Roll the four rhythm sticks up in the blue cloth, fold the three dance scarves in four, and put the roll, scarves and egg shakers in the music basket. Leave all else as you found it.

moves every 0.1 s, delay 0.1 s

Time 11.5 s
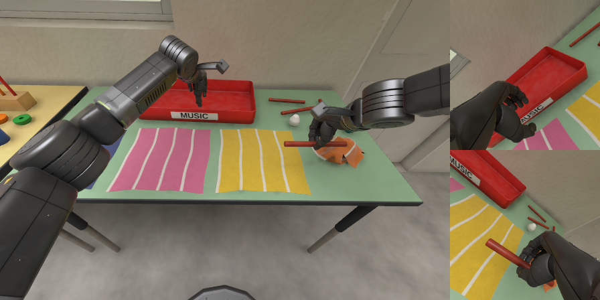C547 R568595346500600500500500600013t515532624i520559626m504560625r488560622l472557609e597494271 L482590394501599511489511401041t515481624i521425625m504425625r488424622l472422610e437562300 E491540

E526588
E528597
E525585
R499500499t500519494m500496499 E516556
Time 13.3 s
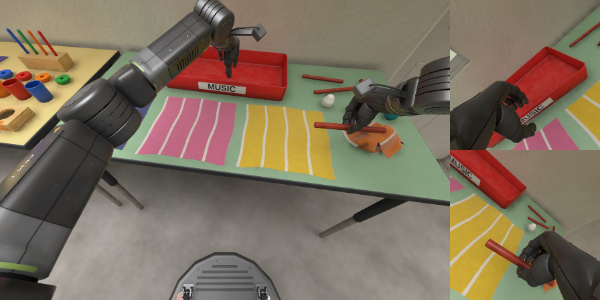C549 R584595335500600500514500599013t514532624i520559625m504560625r488560622l472557609e602493257 L506590396503599510475511404041t515481624i521425625m504425625r488424622l472422610e447561309 E500542

hold
hold
hold
hold
hold
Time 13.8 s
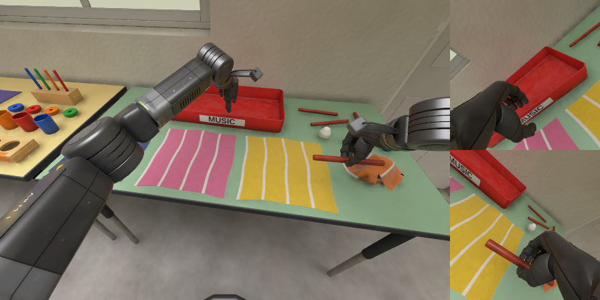C545 R584596335500600500514500599013t514532624i520559625m504560625r488560622l472557609e602494257 L506591395503599510475511404041t515481624i521425625m504425625r488424622l472422610e447563309 E500538

hold
B501498500
B503493498
B506485496
B510476495
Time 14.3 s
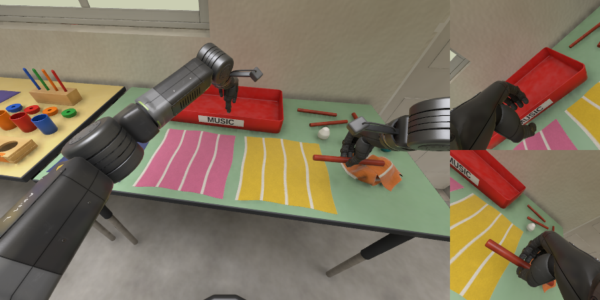C545 R585595335500600500514500599013t514532624i520559625m504560625r488560622l472557609e603494257 L506591395503599511475511404041t515481624i521425625m504425625r488424622l472422610e448563309 E500538

B513468493
B516461491
B518455489
B520449488
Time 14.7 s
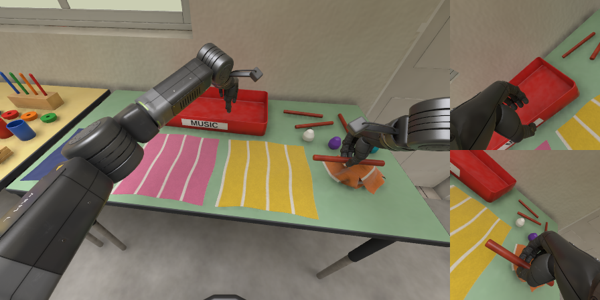C545 R585596335500600500514500599013t514532624i520559625m504560625r488560622l472557609e603494257 L506591395503599510475511404041t515481624i521425625m504425625r488424622l472422610e448563309 E500538

Ri500485494r500498499 B522444487
B524441487
B525439486
B525437486
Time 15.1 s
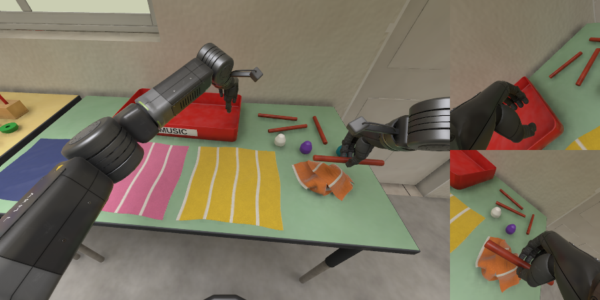C545 R585596335500600500514500599013t514531624i522558625m504560625r488561622l472557609e599494256 L506591395503599510475511404041t515481624i521425625m504425625r488424622l472422610e444563307 E500538

B524438486
B524440486
B524442486
B522446487
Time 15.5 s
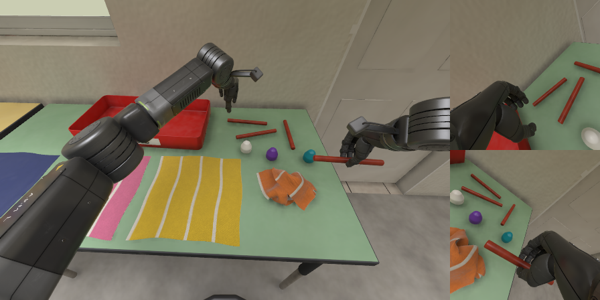C545 R584596335500600500514500599013t514531625i522558625m504560625r488561622l472557609e599494256 L506591395503599510475511404041t515481624i521425625m504425625r488424622l472422610e444563307 E500538

B520449489
B518455490
B515463491
B513470493
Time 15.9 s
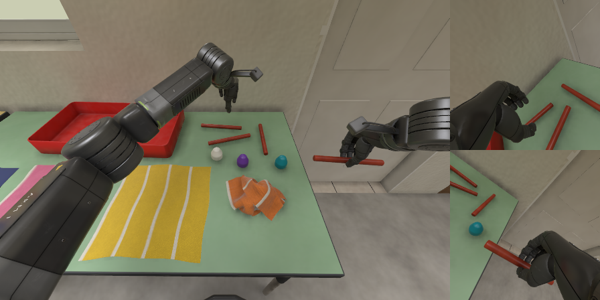C545 R584596334500600500514500599013t514531625i522558625m504560625r488561622l472557609e599494256 L506591395502599510475511404041t515481624i521425625m504425625r488424622l472422610e444562307 E500538

B509478495
B506486497
hold
hold
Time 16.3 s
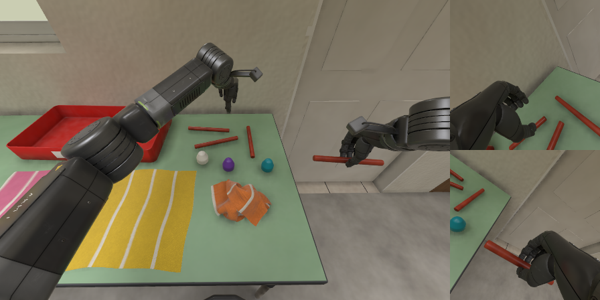C545 R584596334500600500514500599013t514531625i522558625m504560625r488561622l472557609e601494256 L506591395502599510475511404041t515481624i521425625m504425625r488424622l472422610e446563308 E500538

hold
hold
Rt502520494
hold
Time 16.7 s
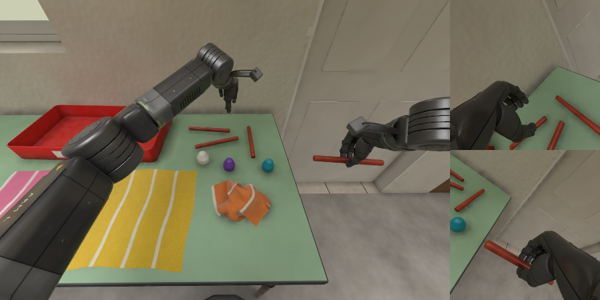C545 R584596335500600500514500599013t514531625i522558625m504560625r488561622l472557609e602494257 L506591395503599510475511404041t515481624i521425625m504425625r488424622l472422610e447563309 E500538

hold
hold
L492504503500499500500
L484508508500497500500
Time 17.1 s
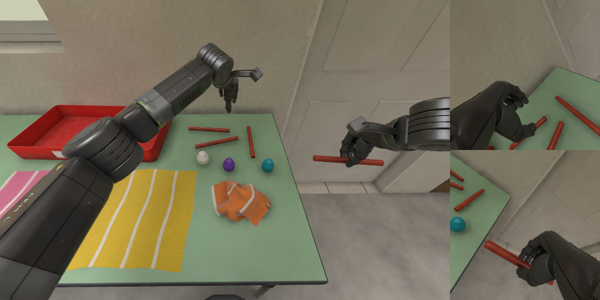C545 R585596335500600500514500599013t514531625i522558625m504560625r488561621l472557609e602494257 L506591395503599510475511404041t515481624i521425625m504425625r488424622l472422610e448562309 E500538

L476514512500496500500
L473517514500495500500
L472521514500494500500
L474523513500494500500
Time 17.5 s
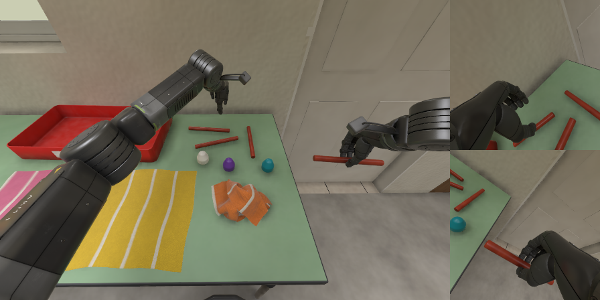C545 R585596335500600500514500599013t514531625i522558625m504560625r488561621l472557609e602494257 L497597400502599510481510402041t515481624i521425625m504425625r488424622l472422610e446564309 E500538

L477525510500494500500
L480526508500495500500l500501500
L484528506501496500500
L487528504501497500500t500499500i500501500r500501500
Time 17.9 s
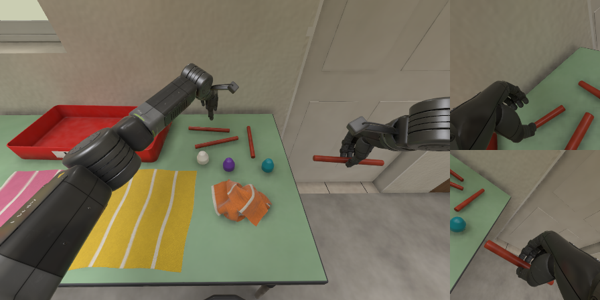C545 R585596335500600500514500599013t514531625i522558625m504560625r488561621l472557609e602494257 L488607405501600510489510401041t515481624i521425625m504425625r488424622l472422610e445568308 E500538

L490531502
L492532502500499500500l500501500
L495529501m500501500
L497520500
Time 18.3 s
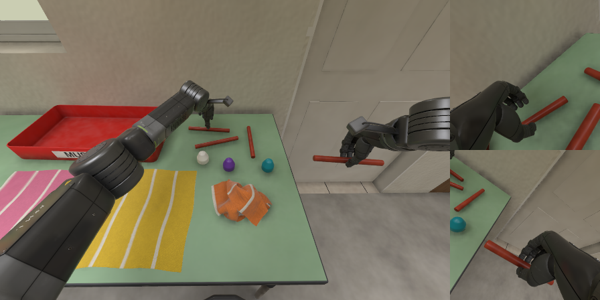C545 R585596335500600500514500599013t514531625i522558625m504560625r488561621l472557609e602494256 L484619406501599510491510401040t515480624i521426625m504425625r488425622l472423610e445574307 E500538

L498511499
hold
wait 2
L499501499
L499502499499500500500
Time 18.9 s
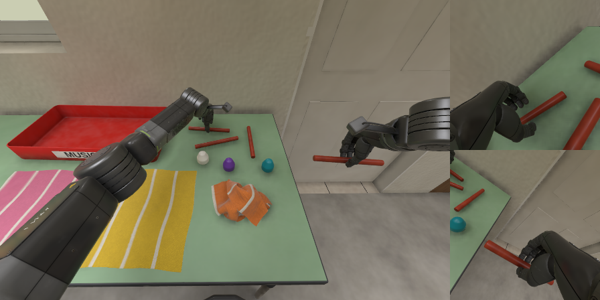C545 R584596335500600500514500599013t514531625i522558625m504560625r488561621l472557609e602494257 L484623406501599510491510401040t515480624i521426625m504426625r488425622l472423610e445576307 E500538

L499504499i500501500r500501500
L500505500498500500500
L500506500498500500500t500498500i500501500l500501500
L500505500498500500500t500499500m500501500
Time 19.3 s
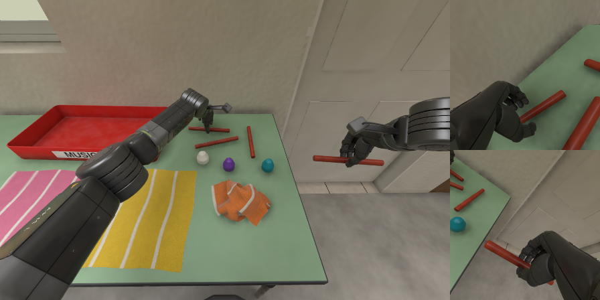C545 R585596335500600500514500599013t514531625i522558625m504560625r488561621l472557609e602494257 L484625406501600508491508401039t515480624i521427625m504426625r488426622l472423610e448575307 E500538

L499505499498500500500
L500504499
L500503499499500500500
hold
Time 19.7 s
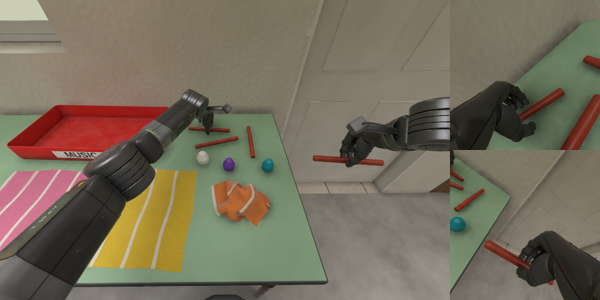C545 R585596335500600500514500599013t514531625i522558625m504560625r488561621l472557609e602494257 L484627406501600506491506401038t515479624i521427625m504427625r488426622l472424610e451575307 E500538

hold
Rt503520493m501496498r500499500 Lt500499500i500502500m500501500r500502500l500501500
Lt500498500i500501500r500504500l500503500
Lt500492499i500504500m500502500
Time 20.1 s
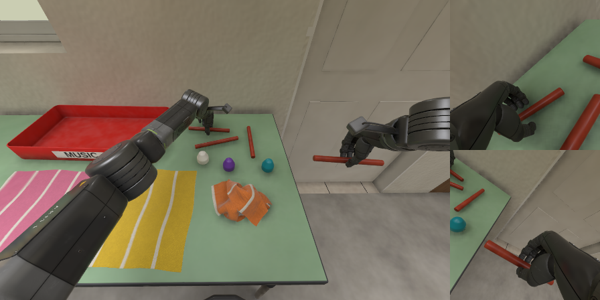C545 R585596335500600500514500599013t515531625i522558625m504560625r488561622l472557609e602494257 L484627406501600505491505401037t515479624i521428625m504427625r488427622l472425610e451575307 E500538

L500501500t499498500i500502500m500502500
Lt500494499i500504500
Lt500502500i501500500m500501500
hold
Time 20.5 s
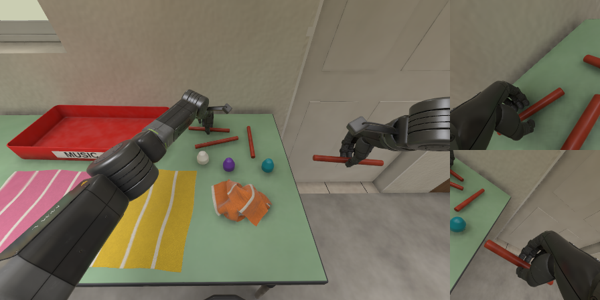C545 R585596335500600500514500599013t515531625i522558625m505560625r488561622l472557609e602494257 L484627406501600505491505401030t515475624i521430625m504429625r488430622l472427610e452574307 E500538

Rt502520494m500497499r500497499 Lt500500501i500502500m500504500r500503500l500504500
L499500499t500497500m500501500
Lt500500501i500501500r500501500l500501500
Lt500498500i500502500m500501500r500501500l500501500
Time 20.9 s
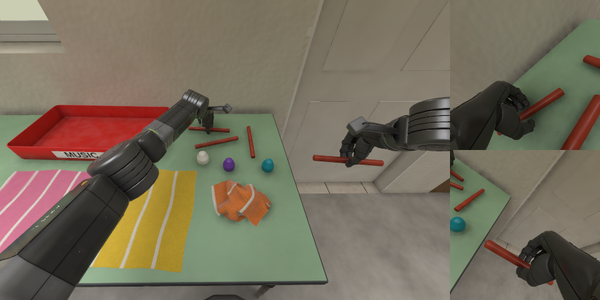C545 R584596335500600500514500599013t515531625i522558625m505560625r488561622l472557609e602494257 L484627406501600505491505401027t515474624i521433625m504432625r488432622l472430610e452574307 E500538

Lt500492498i500504499m500503499r500504500l500503500
Lt501486496i499508498m500505499
Lt501481494i499510497m500506498
Lr500504500l501504500
Li500509497r500504500l501504500
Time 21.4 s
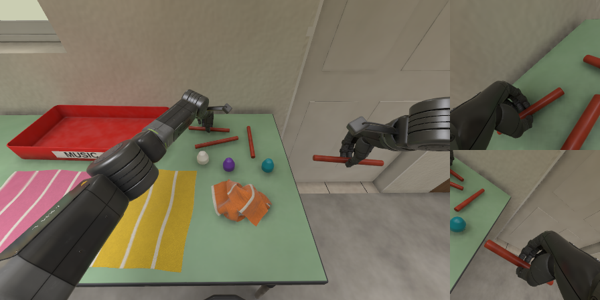C545 R585596335500600500514500599013t515531625i522558625m505560625r487561622l472557609e602494256 L484627406501600505491505401014t516465622i520436624m504436624r488436622l472433610e452574307 E500538

Lm500503499r500503499
Li500510497r500504499l500502500
Lt501488496m500503500
Lr500502499
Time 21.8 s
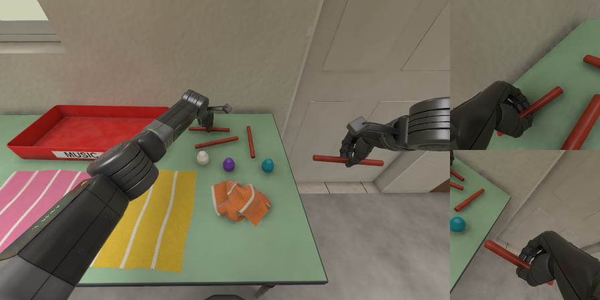C545 R585596335500600500514500599013t515531625i522558625m505560625r487561622l472557609e602494257 L484627406500600505491505401013t516465622i521437624m504436624r488438622l473437610e452574307 E500538

hold
Lt500486495m500503499r500502499l500501500
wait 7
R499500499e503502499 L499498499
Re506504499 L499494499501500500500
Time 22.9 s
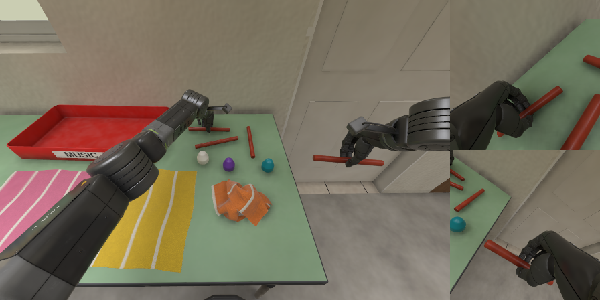C545 R584596335500600500514500599013t515531625i522558625m505560625r488561622l472557609e602494257 L484627406501600505491505401013t516465623i521437624m504437624r487438621l472439610e452574307 E500538

R497500501e507506500 L499489498
R495500502e507506502 L499486497502500500500
R493500503e506506503 L499483495
R490500504e505506505 L499480494502500499500t499487496i500510498m500504499r500501500
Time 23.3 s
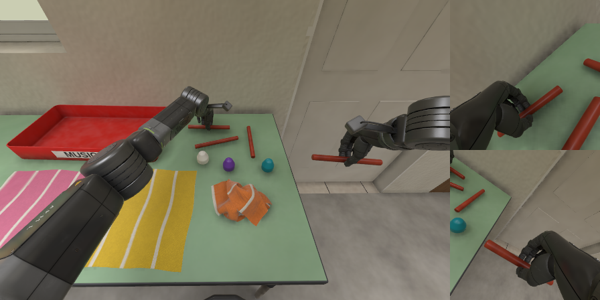C545 R584596335500600500514500599013t515531625i522558625m505560625r487561622l472557609e605496257 L483624406500600507491507401013t516465623i521437624m504437624r487438621l472439610e448574307 E500538

R487501506500498500500e506509507 L498477490e477495501
R484501508500497500500e507511509 L496474486500499500500
R478502511500495500500e508515514 L495469477498499500500t500485495i500511497m500505499r501502499l500502500
R472503513500494500500e507518518 L493467468497498500500
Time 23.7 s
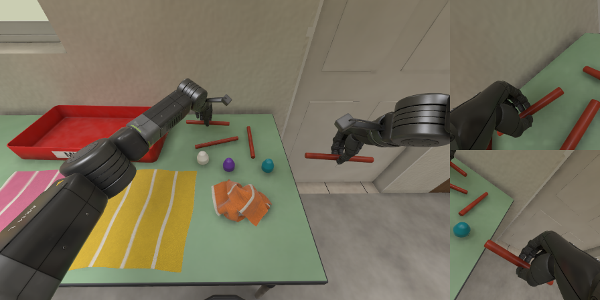C545 R579596338500600500512500599013t515531625i522558625m505560625r487561622l472557609e607500259 L483615403501600508491508401013t515466623i521438625m504437625r487438622l472439610e439573307 E500538

R470503512500494500500e504517519 L491472463
R471503509500495500500e501515518 L490482461498498500500
R473503507e500513517 L489490461497498500500
R475503505501498500500e499513516 L488493461497498500500t500484495m500505498r499500500
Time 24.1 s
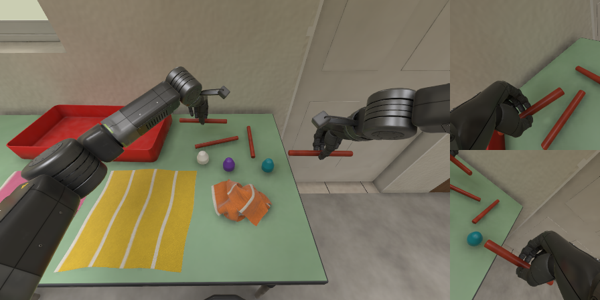C545 R568597343500600499504500600013t515531625i522558625m505560625r487561622l472557609e608506267 L480604389500600506494506400013t515466623i522438625m504438625r488438621l472440610e425573305 E500538

R476504505501498501500e499513516 L487495460497498500500
R476504504e498513516 L486497459497498500500
R476504503500498500500e497513516 L485497458498498500500
R477504502500498500500e496514516 L484499457498498500500
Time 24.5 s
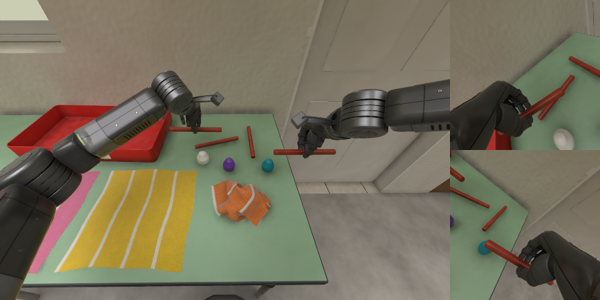C545 R558599345500600500502500600013t515531625i522558625m505560625r487561622l472557609e608511274 L475602373500600503497503400013t515466623i522438625m504437625r487438621l472440610e413574300 E500538

R479504502e498514514 L485499459498498500500
R482503501500499500500e499514512 L486499463497498500500
R486504500500499500500e499512510 L488500469
R489503500e500509507 L490501476498499500500
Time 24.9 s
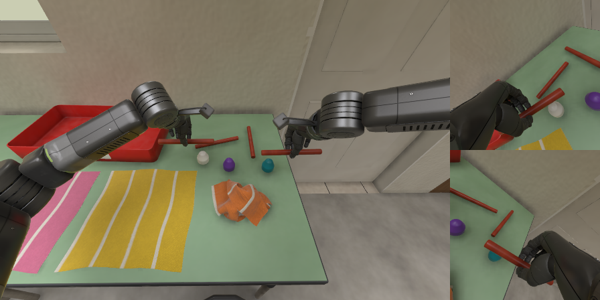C545 R550600346500600500500500600013t515531625i522558625m505560625r487561622l472557609e607516279 L469601357500600502500502400013t515466624i522438625m504437625r487438621l472440610e403576294 E500538

R494501499501499501500 L494500486
L498500494
hold
hold
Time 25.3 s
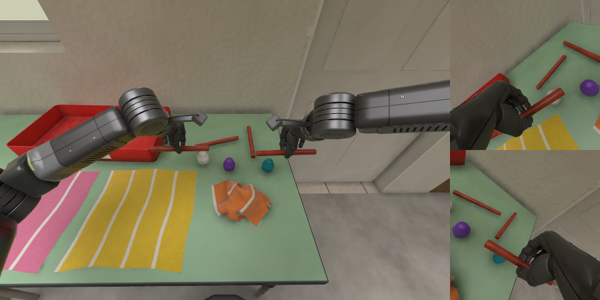C545 R547601346500600500499500600013t515531625i522558625m505560625r487561622l472557609e607519281 L467601351500600500501500400013t515466624i522438625m504437625r487438621l472440610e399576291 E500538

hold
L500500499
Lt501484494i499510496m501506497r501500500
R501501499500500499500
hold
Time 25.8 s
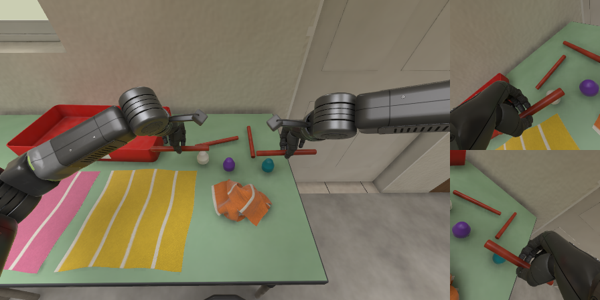C545 R547601346499600500499500600013t515531625i522558625m505560625r487561622l472557609e607519281 L467601351500600500501500400013t515466623i521439625m504438625r488438621l472440610e399576291 E500538

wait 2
E508500
E530501
E562502
E595503
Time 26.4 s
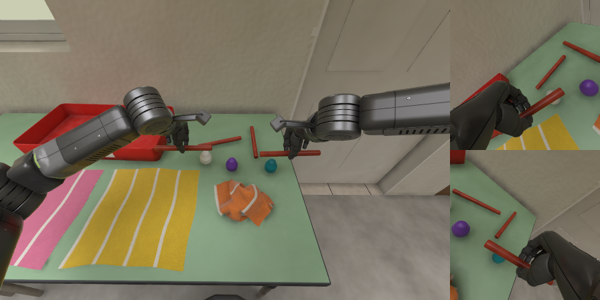C545 R551601345500600500503500600013t515531625i522558625m505560625r487561622l472557609e608519277 L471601352500600500497500400013t515466623i521438625m505438625r488437621l472440610e401576295 E502538

E621504
E634505
E633505
E617504
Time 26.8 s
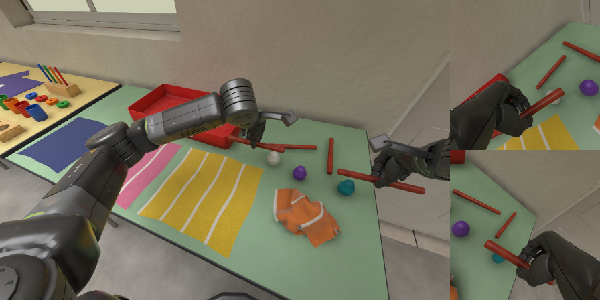C545 R597601311500600500547500588013t515531625i522558625m505560625r487561622l472557609e618519225 L529601353500600500453500412013t515466623i521438625m505438625r488437621l472440610e441576333 E529539

Lt502484494r500499501 E589503
E553502
hold
Lr500503499
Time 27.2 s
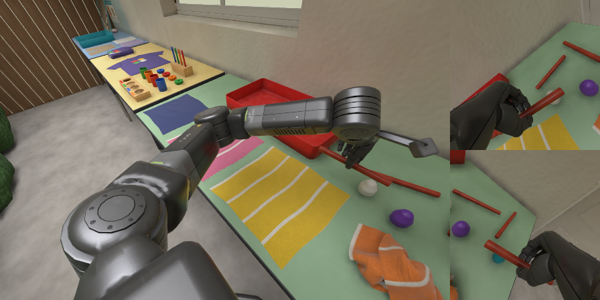C544 R622601264500600500579500561013t515531625i522558625m505560625r487561622l472557609e606519177 L577601330500600500421500439013t515466623i521438625m505438625r488436622l472440610e489577349 E553540

hold
hold
hold
hold
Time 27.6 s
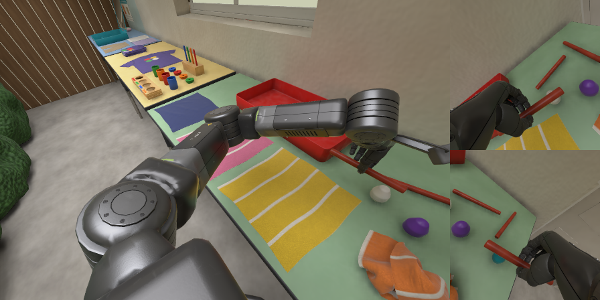C544 R623601260500600500581500558013t515531625i522558625m505560625r487561622l472557609e604519173 L580601328500600500419500442013t516466623i521438625m505438625r488438621l472440610e493577349 E555540

R499500500
Re506513493
Re510524490
Re511530488
Re510531489
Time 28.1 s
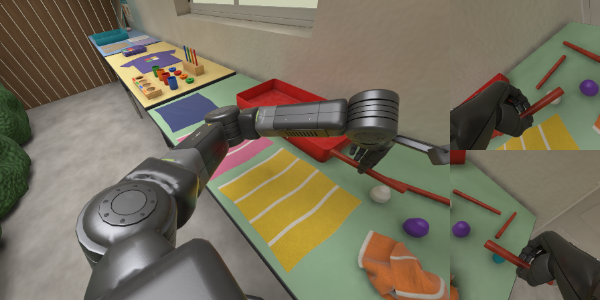C544 R623602260500600500581500558013t515531625i522558625m505560625r487561622l472557609e606524172 L581602328500600500419500442013t516466623i521438625m505438625r488438621l472440610e493577349 E555540

Re509531490
Re508529492
Re505527494
Re504520495
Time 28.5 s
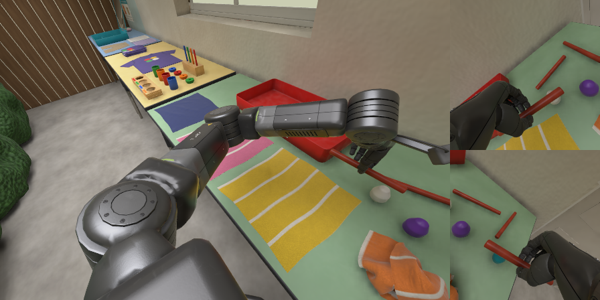C544 R623602260500600500581500558013t515531625i522558625m505560625r487561622l472557609e610536168 L581602328500600500419500442013t516466623i521438625m505438625r488438621l472440610e493577349 E555540

hold
hold
hold
hold
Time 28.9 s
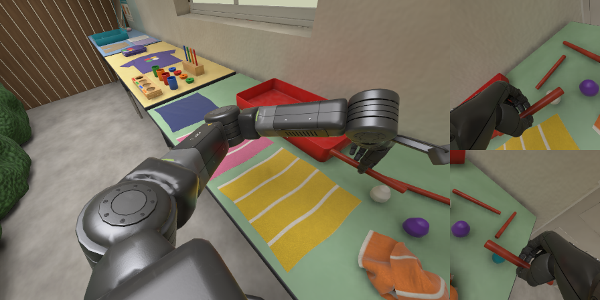C544 R623601260500600500581500558013t515531625i522558625m505560625r487561622l472557609e610541167 L580601328500600500419500442013t516466623i521438625m505438625r488438621l472440610e493577349 E555540

hold
E496500
E478500
E448500
E414500
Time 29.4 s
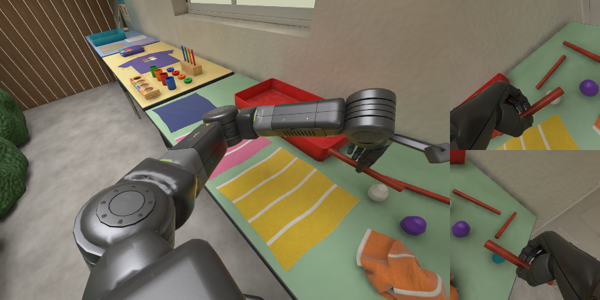C544 R622601265500600500578500562013t515531625i522558625m505560625r487561622l472557609e613541172 L576601332500600500421500438013t516466623i521438625m505438625r488438621l472440610e488577349 E552540

Lm500506497r500501500 E385500
E368500
E365500
E377500
